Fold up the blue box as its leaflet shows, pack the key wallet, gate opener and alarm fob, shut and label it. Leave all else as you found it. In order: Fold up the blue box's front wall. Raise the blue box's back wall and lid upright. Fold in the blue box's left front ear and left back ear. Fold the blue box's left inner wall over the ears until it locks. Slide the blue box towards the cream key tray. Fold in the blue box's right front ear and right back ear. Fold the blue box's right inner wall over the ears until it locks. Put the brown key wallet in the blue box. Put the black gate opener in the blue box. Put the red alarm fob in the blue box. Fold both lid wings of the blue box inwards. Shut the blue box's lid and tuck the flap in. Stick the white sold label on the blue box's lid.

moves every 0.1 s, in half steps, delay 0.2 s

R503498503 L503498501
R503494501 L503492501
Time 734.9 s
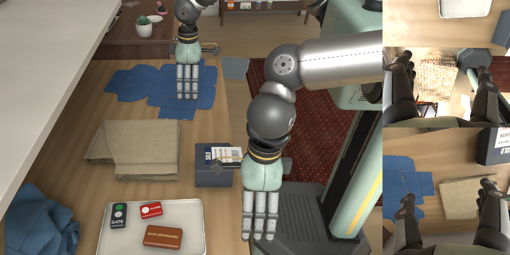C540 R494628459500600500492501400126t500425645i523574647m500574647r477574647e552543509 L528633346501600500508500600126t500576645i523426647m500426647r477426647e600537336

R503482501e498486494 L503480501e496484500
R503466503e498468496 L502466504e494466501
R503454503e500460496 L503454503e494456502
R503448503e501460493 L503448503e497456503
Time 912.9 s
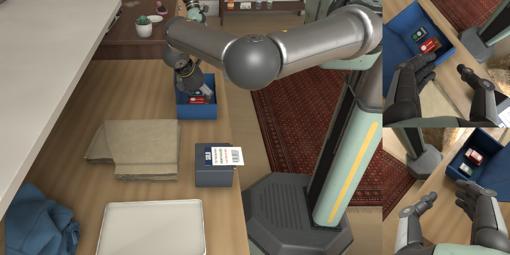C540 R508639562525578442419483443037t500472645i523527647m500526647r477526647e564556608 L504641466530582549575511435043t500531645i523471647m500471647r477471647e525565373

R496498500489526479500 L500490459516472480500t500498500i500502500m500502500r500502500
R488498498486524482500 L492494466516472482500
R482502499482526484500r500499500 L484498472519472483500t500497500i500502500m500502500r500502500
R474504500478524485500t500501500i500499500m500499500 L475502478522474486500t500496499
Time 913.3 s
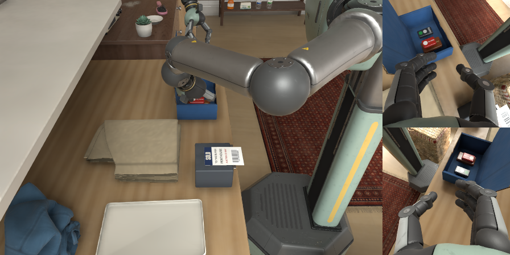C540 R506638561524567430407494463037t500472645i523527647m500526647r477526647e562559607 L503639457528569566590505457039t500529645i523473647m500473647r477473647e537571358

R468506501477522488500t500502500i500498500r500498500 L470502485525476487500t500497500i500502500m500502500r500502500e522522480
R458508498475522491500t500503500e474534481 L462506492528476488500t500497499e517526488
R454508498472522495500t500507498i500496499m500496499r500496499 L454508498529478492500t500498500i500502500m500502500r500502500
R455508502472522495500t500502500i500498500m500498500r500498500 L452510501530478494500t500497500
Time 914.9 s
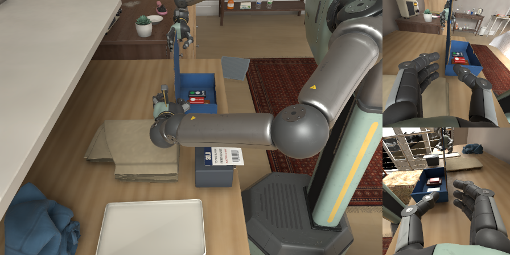C540 R483642561498524403400503503028t500477645i523522646m500522646r477522647e551582596 L480642455503524597600498497028t500523644i523478647m500477647r477478647e546590354

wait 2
L502498499
L499498498 B499499501
R502498499 L497498499 B498497502
R501498497 L496498500 B497496503
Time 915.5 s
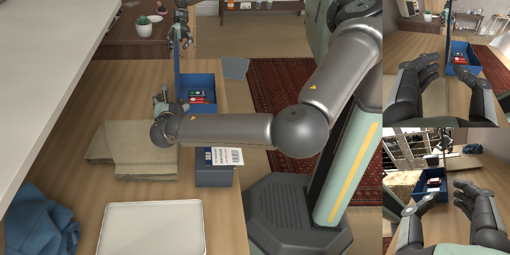C540 R483642560498524403400503503028t500477645i523522646m500522646r477522647e551582596 L480642455503524597600498497028t500523644i523478647m500477647r477478647e546590354

R499498498498502501500 L494496501500502500500 B497495504
R499498498 L491498499 B496493505
R498498496500502500500 L487498499500502500500 B495492506
R498498496500504500500 L485498500500504500500 B494491507
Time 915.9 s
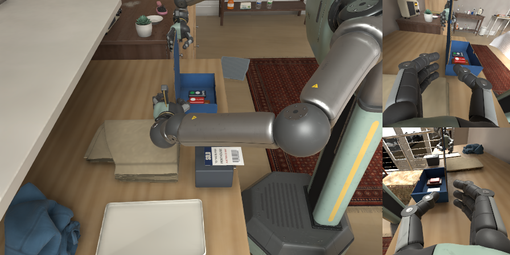C540 R483642560498524403400503502028t500477645i523522646m500522646r477522647e551583597 L480642455503524597600497497028t500524644i523478647m500477647r477478647e548590357

R499498498500504500500 L487496499 B494489508
R501498502500504500500 L487496501498502501500 B493487510
R502498504 L487494505498504501500 B492486511
R504500505499504503500 L488494507 B492486511
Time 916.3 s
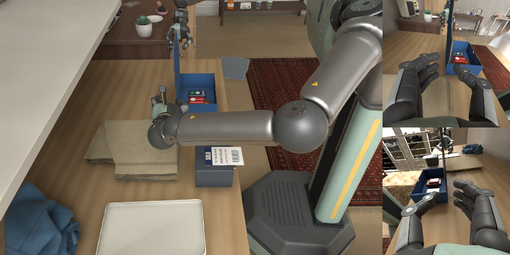C540 R483642559498524403400503503028t500477645i523522646m500522646r477522647e553583599 L479643454504524597600497497028t500524644i523478647m500477647r477478647e549590360

R504498505499504503500 L490494507499504503500 B492486510
R505498502498504501500 L487494505499504503500 B492487508
R500500496500504500500 L481498502500504500500 B491488508
R498502494500504500500 L479502496500504500500 B491489509
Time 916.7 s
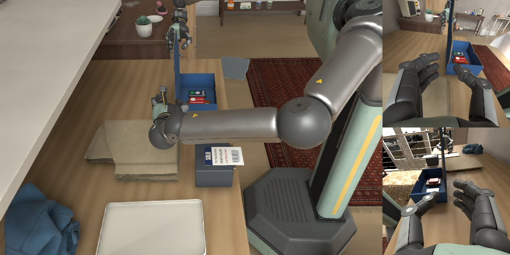C540 R483642560499524403400503502028t500477645i523522646m500522646r477522647e554584603 L479642454503524597600497498028t500524644i523478647m500478647r477478647e554588366

R496500491500504500500 L479502496500504500500 B491488510
R499500492500504500500 L480500500500504500500 B491488510
R501500497500504500500 L482498503500504500500 B491488510
R499500498500504500500 L484500503500504500500 B492488509
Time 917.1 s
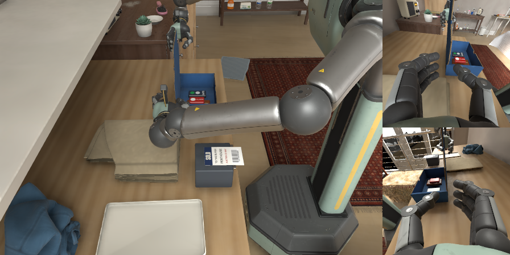C540 R483642560499524403400503502028t500477645i523522646m500522646r477522647e555585607 L479642454503524597600498497028t500524644i523478647m500478647r477478647e557587376

R498500496500504500500 L485500500500504500500 B492488509
R500502496499504498500 L485502500499504498500 B492488509
R499502494499504498500 L486500502 B493489509
R500500496498504501500 L490498502500502500500 B494490508
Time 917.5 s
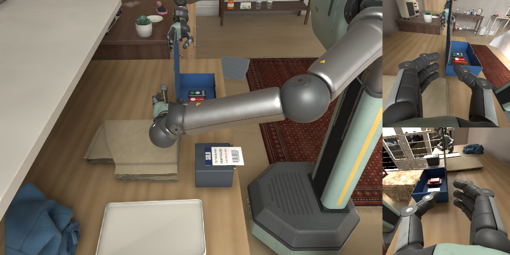C540 R484642560499524403400503502028t500477645i523522646m500522646r477522647e556586609 L480642455504524597600498497028t500524644i523478647m500478647r477478647e558586385

R501500497 L492502501500502500500 B494491506
R503500497500502500500 L492500501500502500500 B495492505
R503500497500502500500 L495500504500502500500 B496494505
R504502498500504500500 L497500503 B497495504
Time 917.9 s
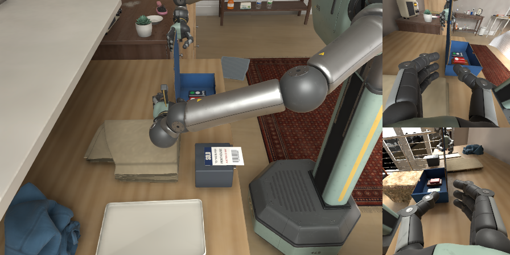C540 R484642560499524403400503502028t500477645i523522646m500522646r477522647e556587611 L480642455504524597600497497028t500524644i523478647m500478647r477478647e559585391

L501502502 B497496503
R506500499 L503500503 B498497502
hold
hold
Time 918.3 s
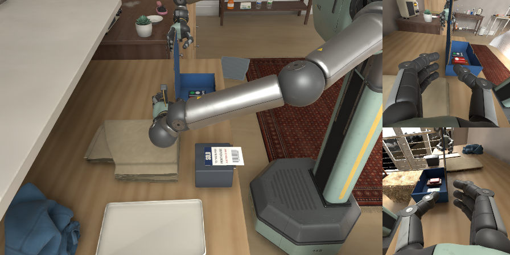C540 R484642560498524403400503503028t500477645i523522646m500522646r477522647e556588612 L480642455504524597600498497028t500524644i523478647m500478647r477478647e560585394

hold
R505502496501498502500 L512502503500498500500
R503502492500496504500t500501500i500499500m500498500r500499500 L517504508499498503500t500499500i500501500m500502500r500501500
R506502478499496503500t500503499m500499500 L516504522t500498500m500501500
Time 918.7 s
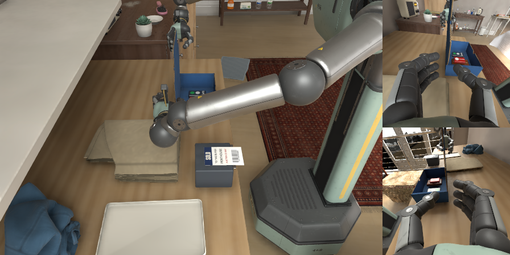C540 R484642560498524403400503502028t500477645i523522646m500522646r477522647e556588612 L480642455503524597600498497028t500524644i523478647m500478647r477478647e560585394

R508502464t500507498i500497499m500497499r500497499 L513504536t500493498i500504499m500504499r500504499
R509502455t500502500i500498500m500498500r500498500e489520474 L511502545t500498500i500502500m500502500r500502500
R510502452500500500500t500504499r500498500e497524484 L509502551t500497499i500502499m500503499r500502499
R511502454t500499501i500500501m500500501r500500501e499522487 L507500551t500490497i500506499m500506499r500506499
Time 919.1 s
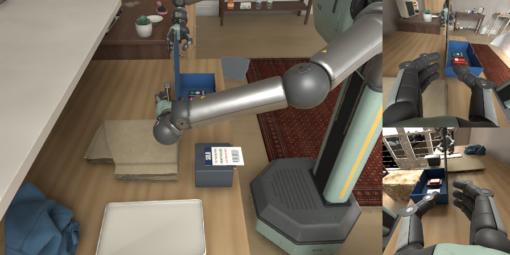C540 R483642555501524403400501500023t500480644i523521646m500520646r477520646e556590610 L482643459502525597600499498023t500520644i523480646m500480646r477480646e562586393

R511500459t500501500e496518484 L509500546t500500501i500501500m500501500r500501500
R509498475t500507498i500496499m500496499r500496499e489508479 L508500529t500496499i500502500m500502500r500503500
Rt500500501i500498500m500498500r500498500e480500474 Lt500504502i500498501m500498501r500498501
Rt500499501i500498500 Li500499501m500499501
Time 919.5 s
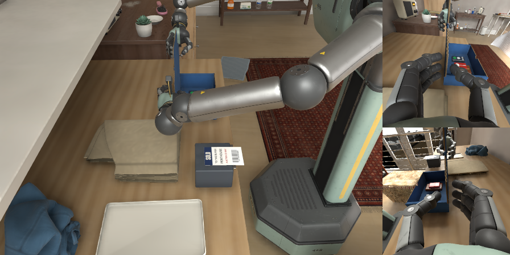C540 R484642545501524403400501500022t500481645i523521647m500520647r477520647e559594613 L482643469502525597600499498015t500516643i523483646m500483646r477483646e561588394

Rt500499501m500499500r500499500 Lt500502502i500500501m500500501r500500501
R508500499t500501500i500496500m500497500r500497500 Lt500502501i500499500m500499500r500499500
Rt500505498i500497499m500497499r500497499 Lt500494498i500503499m500504499r500504499
Rt500501500i500499500m500499500r500499500 Lt500499500i500502500m500502500r500502500
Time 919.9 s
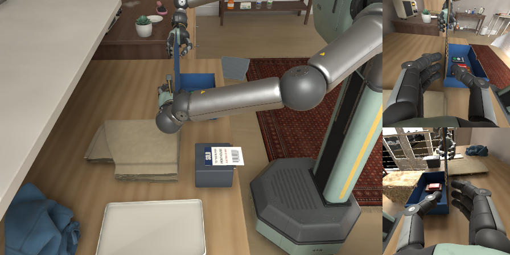C540 R483642545501524403400501500018t500482645i523518647m500517647r477517647e559594613 L482643469502525597600499498019t500519645i523482647m500482647r477482647e561588394

Rt500502500i500499500m500499500r500499500 Lt500496499i500502500m500502500r500502500
Rt500507498i500496499m500496499r500496499 Lt500490496i500506498m500505498r500505498
Rt500501500i500498500m500498500r500498500 Lt500499501i500502500m500502500r500502500
Ri500499500m500499500r500499500 Lt500500501
Rt500505498i500497499m500497499r500497499 Lt500498500i500501500m500502500r500501500
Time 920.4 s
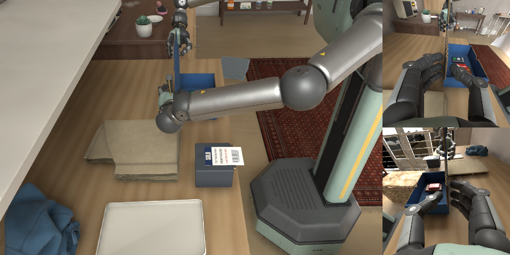C540 R484642545501524403400501500010t500487644i523514646m500514646r477514646e559594613 L482643469502525597600499498009t500512643i523486646m500486646r477486646e561588394

Rt500499501i500500501m500500501r500500501 Lt500501501i500500501m500500501r500500501
Rt500500501i500499500m500500501r500499500 Lm500500501
Rt500508497i500496499m500496499r500496499 Lt500492497i500504499m500504499r500505499
Rt500499501i500499500m500499500r500499500 Lt500501501i500501500m500501500r500501500
Rt500502499i500498499m500498499r500498499 Lt500497499i500503499m500503499r500502499
Rt500508496i500495498m500495498r500495498 Lt500493497i500505498m500505498r500504498
